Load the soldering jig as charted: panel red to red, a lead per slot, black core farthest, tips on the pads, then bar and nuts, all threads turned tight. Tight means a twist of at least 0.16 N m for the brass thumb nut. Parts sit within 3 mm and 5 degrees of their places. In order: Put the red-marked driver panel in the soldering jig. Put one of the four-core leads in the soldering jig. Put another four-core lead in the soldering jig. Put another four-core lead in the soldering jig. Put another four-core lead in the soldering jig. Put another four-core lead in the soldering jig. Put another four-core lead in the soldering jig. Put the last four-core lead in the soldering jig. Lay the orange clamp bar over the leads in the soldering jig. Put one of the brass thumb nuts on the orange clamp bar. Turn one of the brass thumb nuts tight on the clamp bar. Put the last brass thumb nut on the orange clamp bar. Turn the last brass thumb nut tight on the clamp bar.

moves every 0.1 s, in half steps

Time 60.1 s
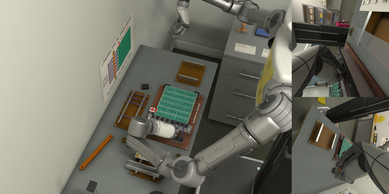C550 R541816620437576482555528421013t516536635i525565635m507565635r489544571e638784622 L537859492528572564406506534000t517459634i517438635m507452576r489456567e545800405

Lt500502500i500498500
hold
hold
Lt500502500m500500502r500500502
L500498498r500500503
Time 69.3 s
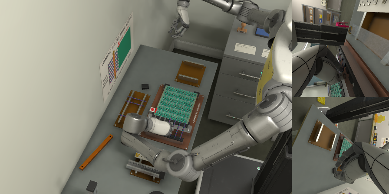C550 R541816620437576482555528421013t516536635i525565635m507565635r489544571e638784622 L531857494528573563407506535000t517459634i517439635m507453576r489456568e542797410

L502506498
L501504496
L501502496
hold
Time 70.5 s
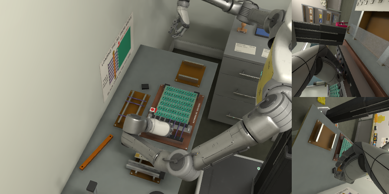C550 R541816620437576482555528421013t516536635i525565635m507565635r489544571e638784622 L531859494528573563407506535000t517461634i517438635m507453576r489456568e542797411

Li500499500
hold
hold
hold
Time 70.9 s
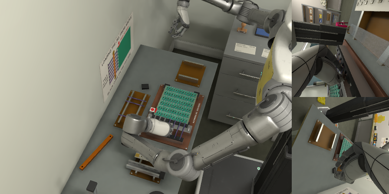C550 R541816620437576482555528421013t516536635i525565635m507565635r489544571e638784622 L531859494528573563407506535001t516462634i517437635m507453576r489456568e542797411

hold
Rt500499500i500503501m500499499
Rt498489502i500514503m499492494
Rt496473502i497531503m499481474
Rt494462500i494539499m500482457
Rt495466497i494531496m501492457
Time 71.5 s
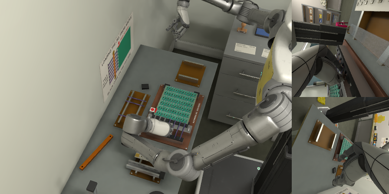C550 R541816620437576482555528421044t512510637i523596639m506546607r489544571e638784622 L531859494528573563407506535001t516462634i517437635m507453576r489456568e542797411

Ri494516496m501500475
Ri496506498
Rm500501496
hold
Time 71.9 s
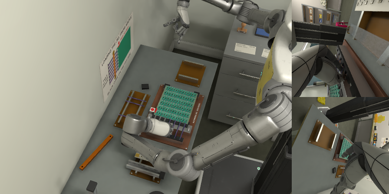C550 R541816620437576482555528421072t509491633i516612634m507546582r489544571e638784622 L531859494528573563407506535001t516462634i517437635m507453576r489456568e542797411

R498498492502506500500t501505500i500496501 L502490498
R495502485506514497500t501508501i500493501 L502474498
R491504475507524497500t502510501i500490501 L498450492500494500500m500500501r500500501
R488506470509532496500t502510500i500490500 L495426485500484500500t500501500m500500502r500501502
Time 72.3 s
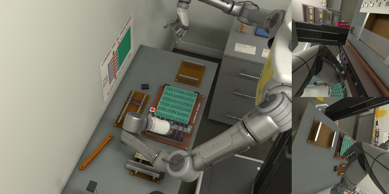C550 R540817618437577490548529417061t510498634i516604636m507547580r489544571e639786621 L530854494527573563406505534001t516462634i517437635m507453576r489456568e541796408

R485506466511536496500t502510500i500490500 L487418466498476500500i500499500m500500502r500501503
R483508465511536496500t502509500i500490500 L476426439498470502500m500500502
R483510465511538496500t502509500i500490500 L464438421498468502500m500500502
R483510463509538496500t502510500i500490500 L456448413500468500500i499499500
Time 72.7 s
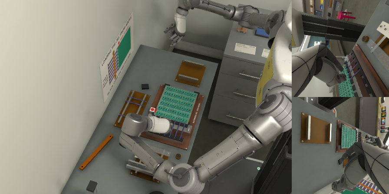C550 R536820613441579513526535410042t512511634i516590636m507547580r489544571e640790619 L525838483512575565401504514002t516463634i517436635m507453579r489457571e543790390

R481508463510536498500t502510500i500489500 L454456411500468500500e529476421
R481510465510536500500t502509500i500489500 L456460409498468502500e530474425
R481510465510536500500t501508500i500489500 L456460409498468502500e529470429
R481510465510538500500t501507500i500489500 L456458409498470502500
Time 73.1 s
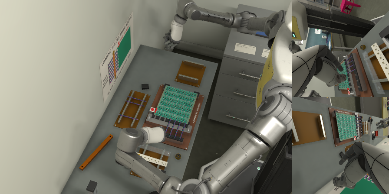C550 R532822607448578534502541409023t514522634i517577636m507547580r489544571e637796614 L514830465496575566400503491003t516463634i517435635m507453580r489457571e549784373

R479510463509538502500t501508500i499494499 L456458411498470502500
R478514461509536504500t502509500i500494499e473542454 L454460411498470500500
R478514461510536508500t500500499i500496499 L457462415498470500500
R478514459510536510500t500505498i502489498m500500498r500500498 L460462420498470502500
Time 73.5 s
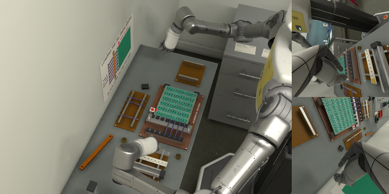C550 R528825600458574552477546414011t515531634i517568635m507547580r489544571e632803606 L504821446482576562405502469003t516463634i517435635m507453580r489457571e555775361

R478516459509536513500t500501500i500499500m500500501r500499500 L469468435498476502500
R478518459507534517500i499501501m500500501r500500501 L477476454498484502500
R475520458506530521500t500501501i499504501r500500501 L486486472498490502500
R475520456505528526500t500500501i500501500
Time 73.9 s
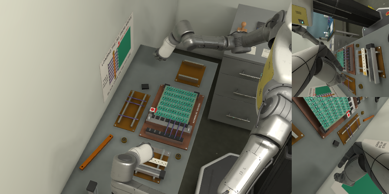C550 R522828592465567565452546426009t515532634i517567635m507547580r489543571e628812594 L498817435472576558410500457003t516463634i517435635m507453580r489457571e559771355

R473522454504524530500t500508498i501491497m500500498r500500498
R472522450502520532500t500501500i500500501m500501500r499500500
R469524447497514535500t500503499i500501500m500501500r500500501
R469528443493506536500t501508498i501495498m500500498r500500499
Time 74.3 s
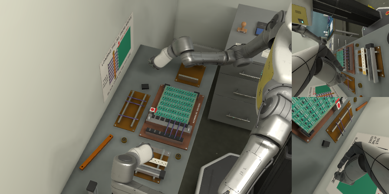C550 R516832581461559571432533435005t516535634i517565635m507547580r489543571e629821580 L498816435472576558410500457003t516463634i517435635m507453580r489457571e559770355

R469528445489498537500t500499501i500502501m500499500r501500500
R469526447486490533500i499504501
R469528447483482530500m500500502r500500501
R467530445482476524500
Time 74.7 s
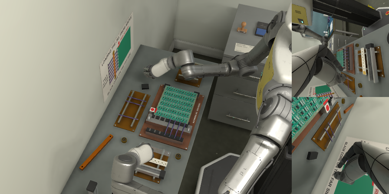C550 R508837569445555563430510430005t516535634i517566635m507547580r490543571e634826570 L498816435472576558410500457003t516463634i517435635m507453580r489457571e559770355

R465534444480472514500
R460534443480470502500
R461534446482468491500
R466534454485468485500e440462559
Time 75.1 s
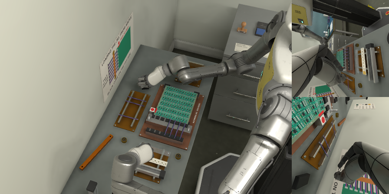C550 R499845555433560543445498417006t516534634i517566635m507547581r489543571e629823574 L498816435472576558410500457003t516463634i517435635m507453580r489457571e559770355

R470536461484468481500e435454562
R473542467484468479500
R479542474486472478500
R484536483488478482500
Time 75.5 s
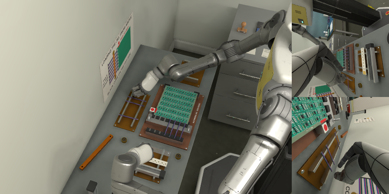C550 R493854546435572523463496407006t516534634i517566635m507547581r489543571e616814585 L498816435472576558410500457003t516463634i517435635m507453580r489457571e559770355

R490524492494484489500
R498510498497492494500
hold
hold
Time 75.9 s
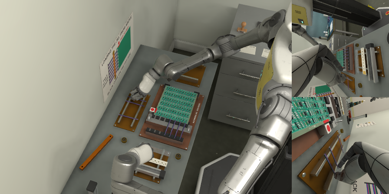C550 R491857545437576516469495405006t516534634i517566635m507547581r489543571e611809589 L497817435472576558410500457003t516463634i517435635m507453580r489457571e559770355

hold
hold
hold
R503498504 L503496504
R503498506
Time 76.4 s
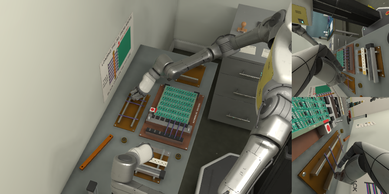C550 R491857545438576516469495405006t516534634i517566635m507547581r489543571e611809589 L498816435472576558410500457003t516463634i517435635m507453580r489457571e559770355

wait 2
L502498502
R502500500
R504508499
R504518499
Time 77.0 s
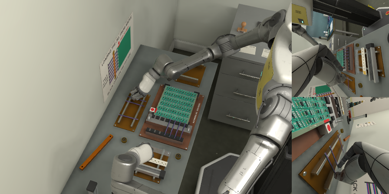C550 R491858545437576516469495405006t516534634i517566635m507547581r489543571e611809589 L498816435472576558410500457003t516463634i517435635m507453580r489457571e559770355

R504520499
R502518500
R502510502
hold
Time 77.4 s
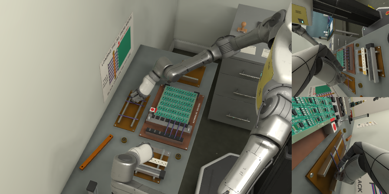C550 R491862545438576516469494405006t516534634i517566635m507547581r489543571e611810588 L498816435472576558410500457003t516463634i517435635m507453580r489457571e559770355

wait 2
Rt501503500
Rt501506500i500497501
hold
Ri501495500
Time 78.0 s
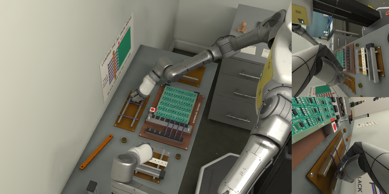C550 R492862545438576516469495405002t516538635i517565636m507547581r489543571e611810588 L498816435472576558410500457003t516463634i517435635m507453580r489457571e559770355

Rt500503499m500500499
Rt500503499i500496499m500500498r500500498
R502496502t500501500i500498500m500500499r500500501
R502482502500498500500t500502499i500497499m500500499r500500499
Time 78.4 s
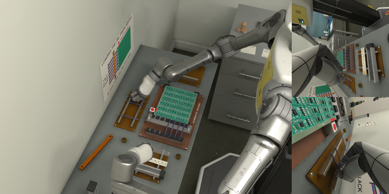C550 R492862545438576516469495405000t517541634i517561636m507547579r489543570e611810588 L498816435472576558410500457003t516463634i517435635m507453580r489457571e559770355

R504466499500494500500m500500498r500500498
R506452497498482500500t500503499
R511446494500470498500m500500498
R516452489500464498500r500501499e462428556
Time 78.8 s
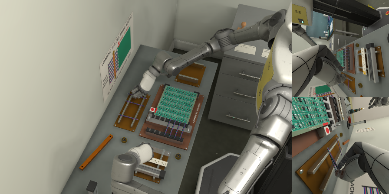C550 R492855544436576510477494403000t517541634i517561635m507547577r489543569e608802596 L498816435472576558410500457003t516463634i517435635m507453580r489457571e559770355

R522464479500462498500m500500499
R528478468500460498500
R533488461500460498500
R536494454498460498500
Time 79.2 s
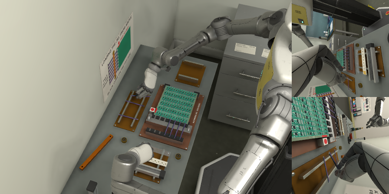C550 R497848537436577491508495400000t517541634i517561635m507547576r489544568e602791603 L498816435472576558410500457003t516463634i517435635m507453580r489457571e559770355

R538496454500462498500
R538498454500462498500
R538498454500460498500
R538498454500460498500
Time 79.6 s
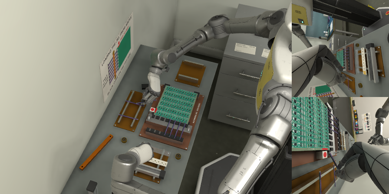C550 R505848527441577475534495406000t517541634i517561635m507547576r489544568e598789602 L498816435472576558410500457003t516463634i517435635m507453580r489457571e559770355

R536500452500460498500
R536500452499460496500
R536498452499462496500
R536498452500462498500
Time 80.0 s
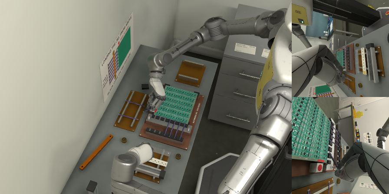C550 R511848518450578461556495417000t517541634i517561635m507547576r489544568e593789598 L498816435472576558410500457003t516463634i517435635m507453580r489457571e559770355

R534498455502462500500
R536498454502462498500
R536498454502462498500
R534498453500462498500
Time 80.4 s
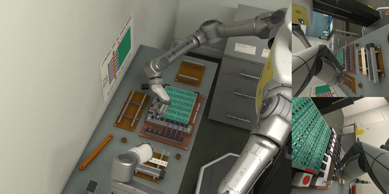C550 R519848507463578450576495436000t517541634i517561635m507547576r489544568e586789591 L498816435472576558410500457003t516463634i517435635m507453580r489457571e559770355

R532502455500462498500e459492455
R526512464500462498500
R517524474502464500500
R509530486500472500500
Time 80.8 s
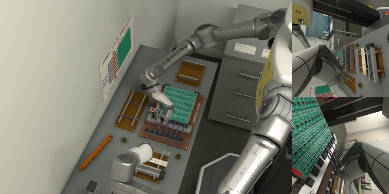C550 R525851498481578441592494462000t517541634i517561635m507547576r489544568e579788582 L498816435472576558410500457003t516463634i517435635m507453580r489457571e559770355

R506532497500482500500
R502520502
R502506502502498500500
hold
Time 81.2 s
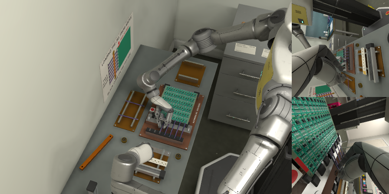C550 R526856497486578439595494470000t517541634i517561635m507547576r489544568e577789577 L497816435472576558410500457003t516463634i517435635m507453580r489457571e559770355

hold
R500502502506500499500
R500506502510500498500
R500506500
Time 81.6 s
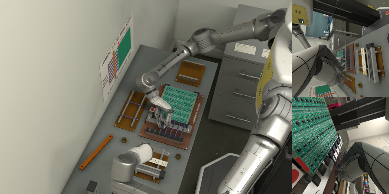C550 R526856497486580442595494469000t517541634i517561635m507547576r489544568e576789576 L498816435472576558410500457003t516463634i517435635m507453580r489457571e559770355

R502508500
R504508499
R504506499
hold
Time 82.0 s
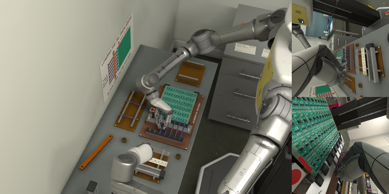C550 R525858497487581443595494469000t517541634i517561635m507547576r489544568e576789575 L498816435472576558410500457003t516463634i517435635m507453580r489457571e559770355

hold
R502498502
hold
Rt499502500
Rt500501500i500499500
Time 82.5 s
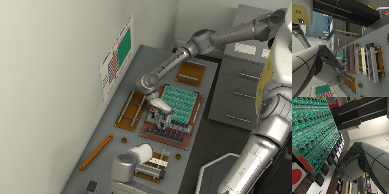C550 R525858497487581443595494469000t517541634i517561635m507547576r489544568e576789574 L498816435472576558410500457003t516463634i517435635m507453580r489457571e559770355

Rt500500499i500501500
R500496502t500499500
Rt500499500i500501500
R502498502t500498500i500501500
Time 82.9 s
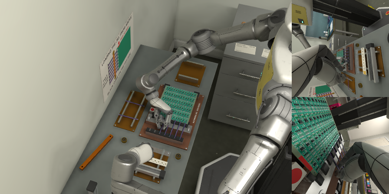C550 R525858497487581443595494469000t517540634i517563636m507547576r489544568e576789574 L498816435472576558410500457003t516463634i517435635m507453580r489457571e559770355

Ri500501500
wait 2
Rt500499500m500500502r500499502
Ri500501500
Rt500499500m500500502r500499503
Rm500500502
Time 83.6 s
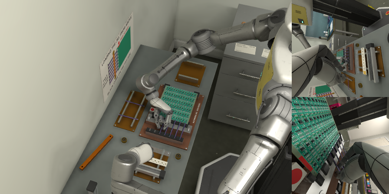C550 R525858497487581443595494469002t516538634i517564635m507547579r489543571e576789574 L498816435472576558410500457003t516463634i517435635m507453580r489457571e559770355

Rt500499500r500500501
hold
R500494502
R500482502
R500466502500504500500
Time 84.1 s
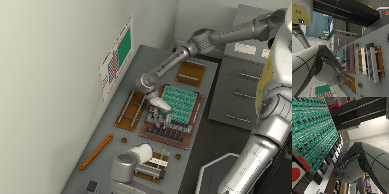C550 R525856497487581443595494469003t516537634i517564635m507547580r489543571e575789575 L497816435472576558410500457003t516463634i517435635m507453580r489457571e559770355

R499458506500516500500
R495456515498528502500e518488550
R487466525498536502500
R479480530498538502500
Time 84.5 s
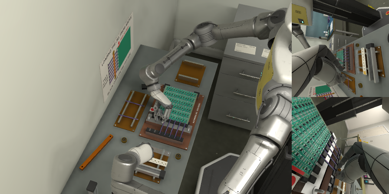C550 R522849501474581448587495450003t516537634i517564635m507547580r489543571e579786584 L498816435472576558410500457003t516463634i517435635m507453580r489457571e559770355

R474492534496538503500
R472496536496538503500
R471498540498538502500
R471498538498538502500
